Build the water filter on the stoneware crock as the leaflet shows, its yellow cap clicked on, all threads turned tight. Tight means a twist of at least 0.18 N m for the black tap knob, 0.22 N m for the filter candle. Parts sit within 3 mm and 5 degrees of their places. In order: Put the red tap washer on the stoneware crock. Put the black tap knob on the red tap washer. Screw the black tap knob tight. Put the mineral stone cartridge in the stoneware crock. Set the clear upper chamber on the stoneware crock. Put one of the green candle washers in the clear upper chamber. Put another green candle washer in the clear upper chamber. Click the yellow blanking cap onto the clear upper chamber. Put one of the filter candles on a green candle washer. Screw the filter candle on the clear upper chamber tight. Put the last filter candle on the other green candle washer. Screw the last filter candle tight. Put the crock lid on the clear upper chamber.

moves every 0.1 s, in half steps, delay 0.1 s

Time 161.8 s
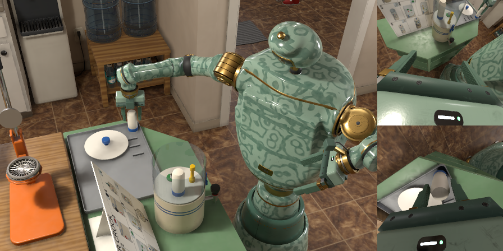C540 R448799617499600500600501508051e508758656 L582732474430567525534500594110e686726459

R500498500500500500460
R500498500500500500490
R500498500500500500490
R500500500500500500490
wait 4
R500476496500498500500
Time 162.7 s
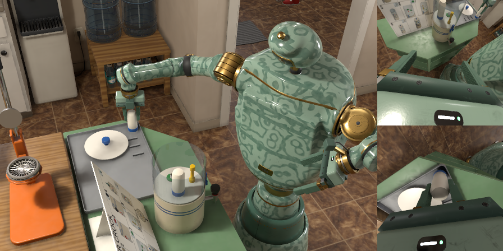C540 R448799617500600500600500508039e508758656 L582732474430567525534500594110e686726459

R500452487500490500500e483470506
R499440458500466500500e461452500
R498438426500444500500e443436491
R496438410500436500500e435430482
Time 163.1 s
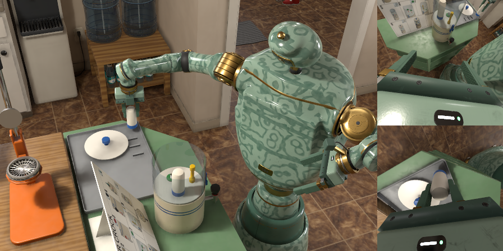C540 R448790612499600500598501520039e503751657 L582732474430567525534500594110e686726459

R496440410499434498500e434428471
R498438409497432499500e435422463
R498438409498432501500e441424458
R497438407498432501500
